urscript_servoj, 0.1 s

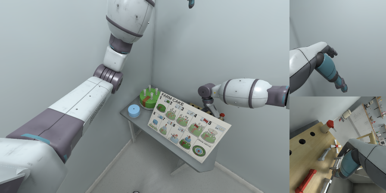R joints 99 51 -121 93 -85 93 -27, 553 -378 40, -23 28 -93, -50 -85 -14, 32, tips 21 22 153, 22 95 155, 8 54 82. L joints 83 4 -24 100 36 -84 37, 733 -120 719, 38 -55 -74, -79 22 -57, 119, tips 22 14 152, 30 -130 154, 6 -130 154. Torso joints 558. Base. Camera 123 10 689, 70 9 -71, 13 -99 0
servoj([1.7242, 0.8828, -2.1051, 1.6156, -1.4903, 1.6167, -0.4637]) # right
rq_move(187) # right
set_thumb([0.021, 0.022, 0.153]) # right
set_index([0.022, 0.095, 0.155]) # right
set_middle([0.008, 0.054, 0.082]) # right
servoj([1.4509, 0.0707, -0.4259, 1.7410, 0.6303, -1.4664, 0.6463]) # left
rq_move(0) # left
set_thumb([0.022, 0.014, 0.152]) # left
set_index([0.030, -0.130, 0.154]) # left
set_middle([0.006, -0.130, 0.154]) # left
set_torso([0.558])
set_base([0.000, 0.000, 0.0000])

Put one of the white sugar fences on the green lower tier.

servoj([1.7477, 0.8883, -2.0917, 1.6305, -1.4730, 1.6473, -0.4510]) # right
rq_move(218) # right
set_thumb([0.023, 0.036, 0.151]) # right
set_index([0.023, 0.080, 0.153]) # right
set_middle([0.008, 0.055, 0.079]) # right
servoj([1.4499, 0.0711, -0.4257, 1.7407, 0.6306, -1.4660, 0.6459]) # left
set_thumb([0.021, 0.013, 0.152]) # left
set_base([0.000, 0.000, 0.0003])
